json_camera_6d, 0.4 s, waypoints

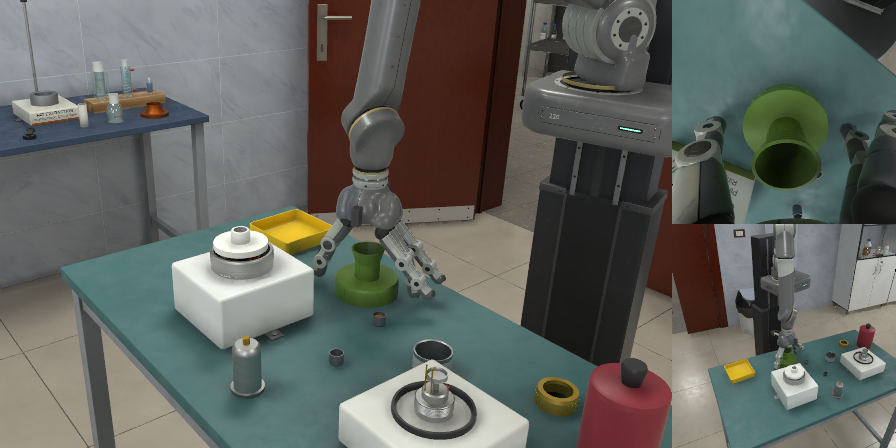R 53 92 1283, -2 92 40, 92 18 -36, 152, tips 0 -92 176, 30 124 157, 0 90 178, -30 123 158. Camera 627, 2 -92 -40
{"arm": {"position": [0.053, 0.092, 1.283], "rotation": [0.401, -0.355, 0.844, 0.916, 0.179, -0.360], "gripper": 0.152, "thumb": [0.000, -0.092, 0.176], "index": [0.030, 0.124, 0.157], "middle": [0.000, 0.090, 0.178], "ring": [-0.030, 0.123, 0.158]}}

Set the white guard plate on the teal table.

{"arm": {"position": [0.050, 0.049, 1.262], "rotation": [0.421, -0.351, 0.836, 0.907, 0.188, -0.378], "gripper": 0.146, "thumb": [0.000, -0.088, 0.177], "index": [0.030, 0.124, 0.158], "middle": [0.000, 0.084, 0.180], "ring": [-0.030, 0.123, 0.158]}}
